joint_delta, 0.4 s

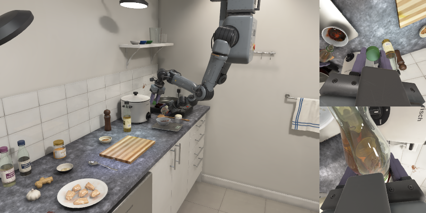R joints 19 15 -63 58 36 -28 -48, 579 -166 90, 84 -11 -53, 54 6 84, 68. L joints 12 2 -25 98 57 -91 112, 516 157 255, 31 -3 -95, 57 80 16, 31. Torso joints 771. Base. Camera -234 1686 708, 40 -87 -28, -91 -42 1

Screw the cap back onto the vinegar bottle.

R493507529501439522549490 L500500501500500500500469 B500500500
